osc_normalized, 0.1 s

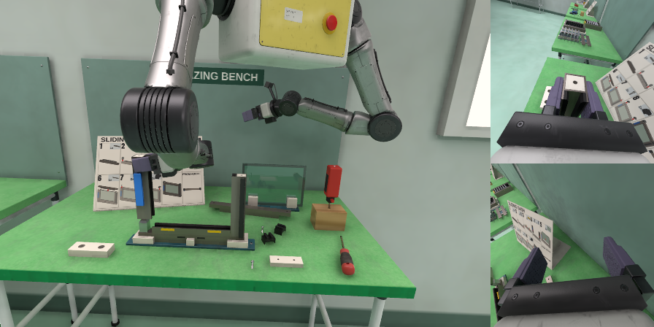R 329 -116 366, 85 40 -34, 42 -91 0, 94. L 169 348 252, 49 85 -18, 87 -50 1, 30. Base. Camera -591 440 455, 84 -48 -26, -49 -87 4

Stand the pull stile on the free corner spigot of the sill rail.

[0.000, 0.000, 0.000, 0.000, 0.000, 0.000, -1.00, -0.007, -0.003, -0.011, 0.018, -0.010, 0.000, 0.99, 0.000, 0.000, 0.000]
